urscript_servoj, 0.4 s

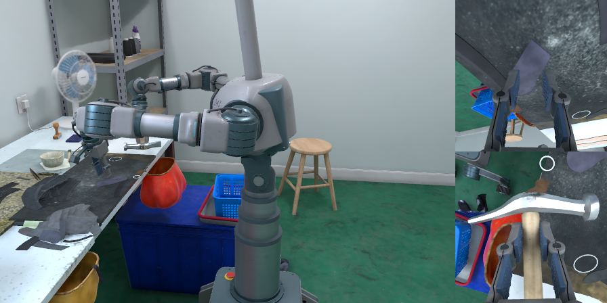R joints 100 60 -92 103 -71 82 -69, 482 -253 851, -12 32 -94, 94 35 0, 20. L joints 105 8 -109 70 113 -64 -58, 567 -61 797, -6 -26 -96, 91 -40 6, 29. Torso joints 235. Base. Camera -48 1206 1374, 12 -93 -35, -99 -13 0
servoj([1.7418, 1.0407, -1.5998, 1.7902, -1.2413, 1.4292, -1.2084]) # right
rq_move(201) # right
servoj([1.8239, 0.1344, -1.9000, 1.2275, 1.9743, -1.1145, -1.0162]) # left
rq_move(178) # left
set_torso([0.235])
set_base([0.000, 0.000, 0.0000])

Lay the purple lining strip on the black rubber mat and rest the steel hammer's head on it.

servoj([1.7009, 0.8108, -1.6021, 1.5853, -1.2666, 1.3807, -1.1954]) # right
rq_move(255) # right
servoj([1.7622, 0.2940, -1.8660, 1.3488, 2.0082, -0.9171, -0.8059]) # left
rq_move(228) # left
set_base([0.000, 0.000, 0.0001])
